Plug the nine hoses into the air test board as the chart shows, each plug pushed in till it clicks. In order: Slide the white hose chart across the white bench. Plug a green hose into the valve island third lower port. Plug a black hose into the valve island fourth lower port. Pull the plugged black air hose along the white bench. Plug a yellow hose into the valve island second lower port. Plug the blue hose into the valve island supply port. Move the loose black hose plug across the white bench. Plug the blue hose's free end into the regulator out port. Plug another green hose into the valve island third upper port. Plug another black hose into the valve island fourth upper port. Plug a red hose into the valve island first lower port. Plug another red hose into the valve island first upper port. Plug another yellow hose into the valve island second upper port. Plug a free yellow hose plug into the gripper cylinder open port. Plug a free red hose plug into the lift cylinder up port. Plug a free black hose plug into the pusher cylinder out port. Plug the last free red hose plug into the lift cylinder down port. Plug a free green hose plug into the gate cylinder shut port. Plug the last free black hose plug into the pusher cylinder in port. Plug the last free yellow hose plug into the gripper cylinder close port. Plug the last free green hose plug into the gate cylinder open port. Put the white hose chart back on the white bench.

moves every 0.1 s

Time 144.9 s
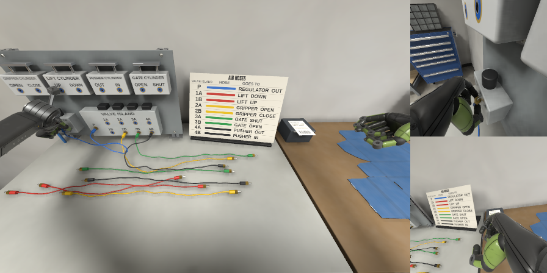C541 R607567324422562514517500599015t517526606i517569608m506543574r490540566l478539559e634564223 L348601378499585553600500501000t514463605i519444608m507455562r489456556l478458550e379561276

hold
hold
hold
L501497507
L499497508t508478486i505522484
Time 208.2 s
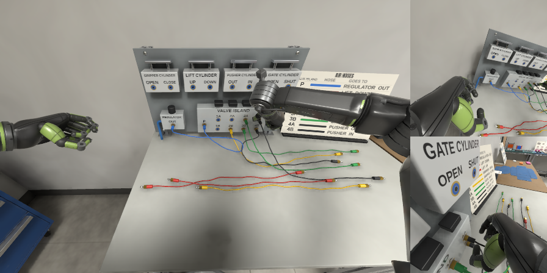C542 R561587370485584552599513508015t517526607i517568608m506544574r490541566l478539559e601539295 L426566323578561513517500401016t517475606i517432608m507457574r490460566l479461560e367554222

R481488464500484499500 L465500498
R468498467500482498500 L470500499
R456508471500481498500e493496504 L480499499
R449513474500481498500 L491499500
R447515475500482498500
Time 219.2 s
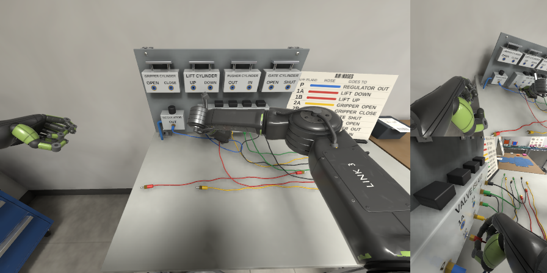C542 R517608374488584553599513501000t518535607i518557609m506545563r490543556l478541551e561551311 L413567323578561514518500402016t517475606i517432608m507457574r490460566l479461560e368554219

R500497502
R500496502
R500497503
R500497503
hold
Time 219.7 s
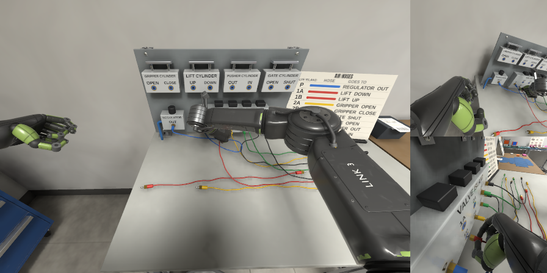C541 R517607375488584553599513500000t518536607i518557609m506545563r490543556l478541551e560551311 L413567323578561514518500402016t517475606i517432608m507457574r490460566l479461560e368554219

hold
hold
hold
R499498505
R498498508
R498498509
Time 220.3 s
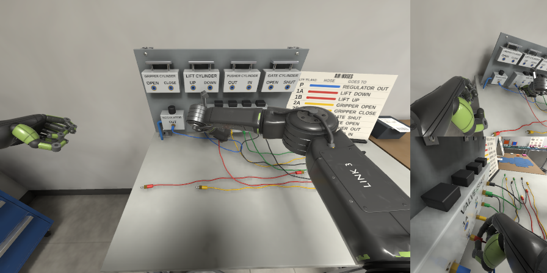C541 R517607377489584553599513500000t517536607i518557609m506545563r490543556l478541551e559552311 L413567323578561514518500402016t517475606i517432608m507457574r490460566l479461560e368554219

R498497510
R497498511i506476482
R496498512
hold
hold
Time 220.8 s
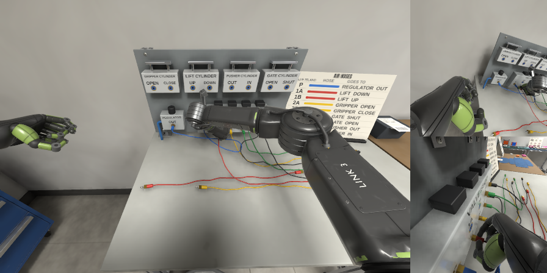C541 R516607379489584553599513500000t515537606i518558610m506545563r490543556l478541551e556552312 L412567323578561514518500402016t517475606i517432608m507457574r490460566l479461560e367554220

hold
R498499504
R499499501
R500499499
R501499497
R501499496
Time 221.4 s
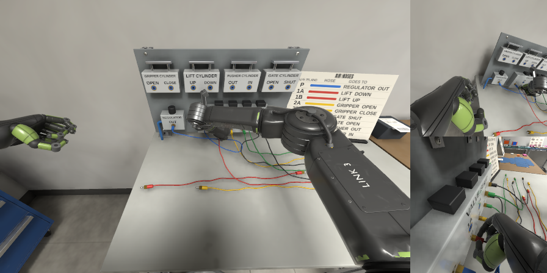C542 R517607378489584553599513500000t515537606i518557610m506545563r490543556l478541551e558551311 L413567323578561514518500402016t517475606i517432608m507457574r490460566l479461560e368554218

R500499497
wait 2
Rt503518489i504481487
Rt501507497i501493496
Rt500499500i500501500
Rt500497500i500503500
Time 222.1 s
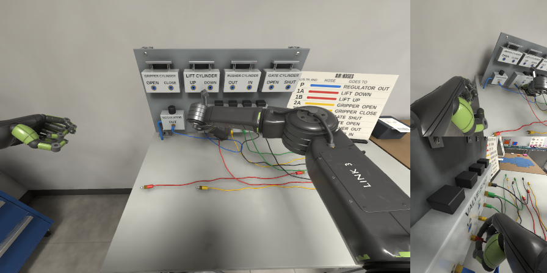C542 R517607377488584553599513501000t516536607i518558610m506545563r490543556l478541551e559551311 L413567323578561514518500402016t517475606i517432608m507457574r490460566l479461560e368554218

Rt500494500i499505500
Rt500487501i499513498m500499505r500498504l500500503
Rt501491501i499510498m500498507r500499503l500499503
Rt501496499i500505498m500499509r500498507l501498506
Rt501500499m500500506r500499504l500499504 L500499499
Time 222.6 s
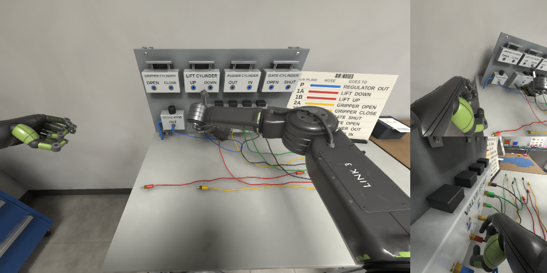C542 R517607377488584553599513501016t517525607i517570608m506543570r490541560l478540554e559551311 L413567323578561514518500402016t517475606i517432608m507457574r490460566l479461560e368554218

R502496498m500501504l500500503 L495498499
R502492496500499500500i500499500r500500502l500500502 L487497498
R503485489500496500500r500500502 L475497498
R503479480500492500500m500500501r500500502 L466497498
R499474471500487499500r500500502l501500501 L464497498
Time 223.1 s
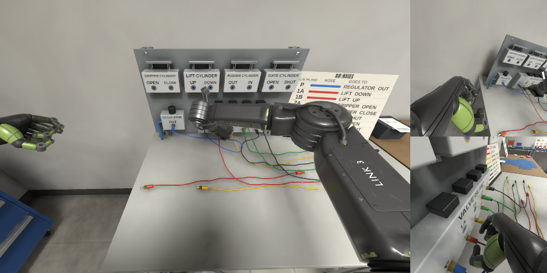C542 R517601373485584552599513507016t517525606i517568608m506544574r490540564l478540558e564547310 L402566323578561514518500402016t517475606i517432608m507457574r490460566l479461560e368554218

R493472464500483499500r500500502 L467498498
R483470463500480498500 L481499499
R473469464500478498500l500499501 L495499499
R465471467500477498500
R460475469500477499500
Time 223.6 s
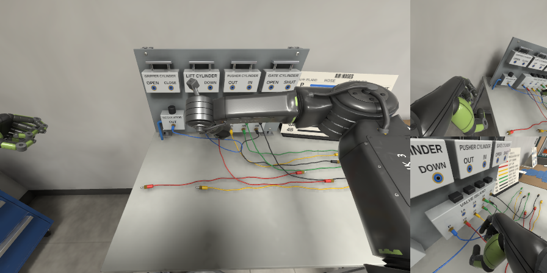C542 R505586354469584544589510543016t517525606i517568608m506544574r490540566l479539560e570536307 L393566323578561514518500402016t517475606i517432608m507457574r490460566l479461560e368555219

R456482468501477499500
R454489467501477498500
R454495467501477498500
R454501467501477499500
R457509469501477500500
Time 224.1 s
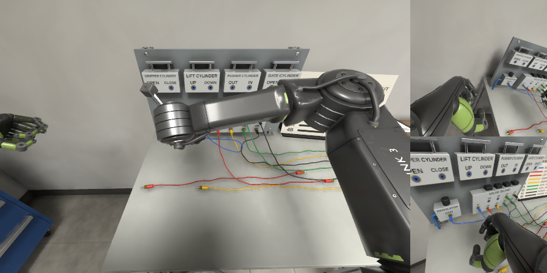C542 R479581336456585529563506577016t517525606i517568608m506544574r490540566l478539560e560532307 L393566323578561514518500402016t517475606i517432608m507457574r490460566l479461560e368555219

R460519472501477500500
R464530474502477499500
R467537476502477499500 L501499500
R470541479502477500500
R474542482502477500500e490533505
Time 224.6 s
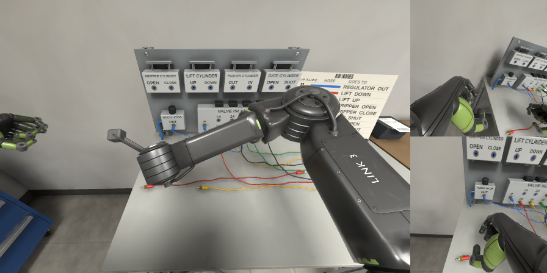C541 R459598322448585510524503597016t517525606i517568608m506544574r490540566l478539560e550541309 L393566323578561514518500402016t517475606i517432608m507457574r490460566l479461560e368555219

R482540487502477500500e499539505
R489537493502478500500e507534504
R496530498502481500500
R500524501501484500500
R502513501501491501500
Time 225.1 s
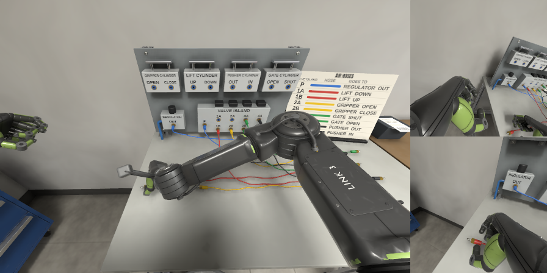C542 R452616317448585492486501599016t517525606i517568608m506544574r490540566l478539560e553555311 L393566323578561514518500402016t517475606i517432608m507457574r490460566l479461560e368555219

hold
R501499499500500500500
hold
hold
R501500500
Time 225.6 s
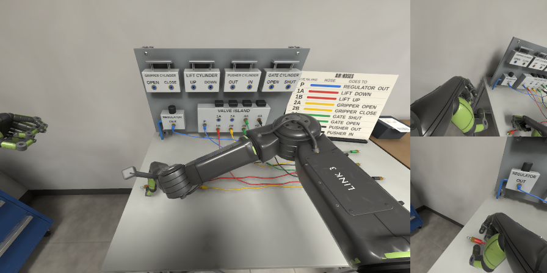C542 R452617317448585491484500599016t517525606i517568608m506544574r490540566l478539560e554556311 L393566323578561514518500402016t517475606i517432608m507457574r490460566l479461560e368555219

R501501501
R500503501
R500504502500499500500
R500504502
R500503502
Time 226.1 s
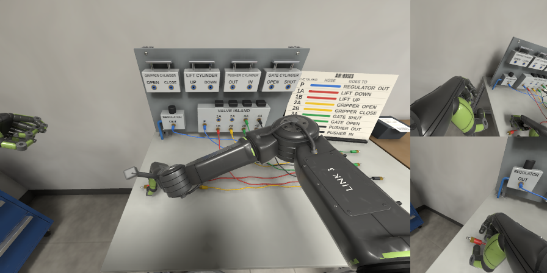C542 R452620319449585491483500599016t517525606i517568608m506544574r490540566l478539560e553557311 L393566323578561514518500402016t517475606i517432608m507457574r490460566l479461560e368555219

R500503502
R500504502500499500500
R500504501
R501504500
R501504500
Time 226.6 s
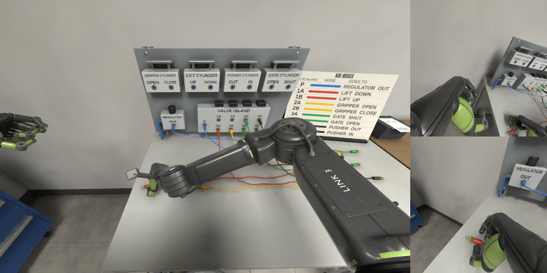C542 R451622320449585490482501598016t517525606i517568608m506544574r490540566l478539560e553559311 L393566323578561514518500402016t517475606i517432608m507457574r490460566l479461560e368555219

R501504500
R501504499
R501504499
R501504499
R501504499
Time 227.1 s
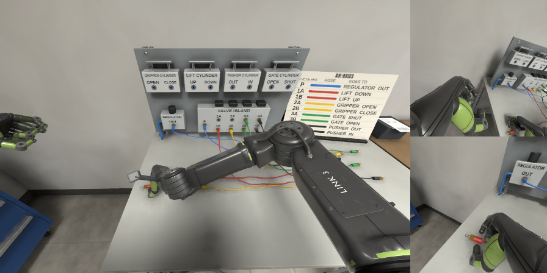C542 R451625320449585490482501598016t517525606i517568608m506544574r490540566l478539560e553561311 L393566323578561514518500402016t517475606i517432608m507457574r490460566l479461560e368555219

R501504499
R501504499
R501499499
hold
Rt499500501
